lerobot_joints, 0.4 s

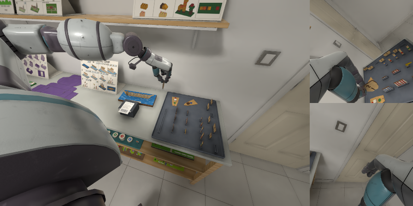R joints 109 56 -51 119 -108 102 -127, 648 -247 496, 0 0 -100, 100 0 0, 119, tips 21 -14 152, 30 130 154, 6 130 155. L joints 59 101 -37 127 98 -35 -22, 574 415 314, 31 8 -95, -67 73 -16, 0, tips 22 -48 153, 25 -66 155, 9 -55 82. Torso joints 474. Base. Head 48 44. Camera 174 60 640, 49 53 -69, 74 -68 0
{"right_j1.pos": 108.7, "right_j2.pos": 56.2, "right_j3.pos": -50.7, "right_j4.pos": 118.8, "right_j5.pos": -108.1, "right_j6.pos": 102.3, "right_j7.pos": -127.0, "right_grip.pos": 100, "right_thumb_x.pos": 21.3, "right_thumb_y.pos": -13.6, "right_thumb_z.pos": 151.9, "right_index_x.pos": 30.0, "right_index_y.pos": 129.6, "right_index_z.pos": 153.6, "right_middle_x.pos": 5.7, "right_middle_y.pos": 130.3, "right_middle_z.pos": 154.5, "left_j1.pos": 58.8, "left_j2.pos": 101.3, "left_j3.pos": -36.6, "left_j4.pos": 126.8, "left_j5.pos": 97.5, "left_j6.pos": -35.1, "left_j7.pos": -22.5, "left_grip.pos": 0, "left_thumb_x.pos": 21.7, "left_thumb_y.pos": -47.5, "left_thumb_z.pos": 152.7, "left_index_x.pos": 25.1, "left_index_y.pos": -66.3, "left_index_z.pos": 155.0, "left_middle_x.pos": 8.6, "left_middle_y.pos": -54.8, "left_middle_z.pos": 81.6, "t1.pos": 474.3, "forward.pos": 0.0, "left.pos": 0.0, "turn_left.pos": 0.0, "pan.pos": 47.5, "tilt.pos": 44.0}

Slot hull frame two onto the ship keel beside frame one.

{"right_j1.pos": 108.8, "right_j2.pos": 56.1, "right_j3.pos": -50.8, "right_j4.pos": 118.8, "right_j5.pos": -108.2, "right_j6.pos": 102.4, "right_j7.pos": -127.1, "right_grip.pos": 100, "right_thumb_x.pos": 21.2, "right_thumb_y.pos": -13.5, "right_thumb_z.pos": 151.9, "right_index_x.pos": 30.0, "right_index_y.pos": 129.5, "right_index_z.pos": 153.6, "right_middle_x.pos": 5.7, "right_middle_y.pos": 130.2, "right_middle_z.pos": 154.5, "left_j1.pos": 66.0, "left_j2.pos": 107.8, "left_j3.pos": -48.8, "left_j4.pos": 118.2, "left_j5.pos": 119.6, "left_j6.pos": -34.0, "left_j7.pos": -49.1, "left_grip.pos": 0, "left_thumb_x.pos": 22.3, "left_thumb_y.pos": -52.2, "left_thumb_z.pos": 151.6, "left_index_x.pos": 25.9, "left_index_y.pos": -60.4, "left_index_z.pos": 153.6, "left_middle_x.pos": 8.6, "left_middle_y.pos": -54.8, "left_middle_z.pos": 81.5, "t1.pos": 474.2, "forward.pos": 0.0, "left.pos": 0.3, "turn_left.pos": 0.0, "pan.pos": 47.5, "tilt.pos": 44.0}
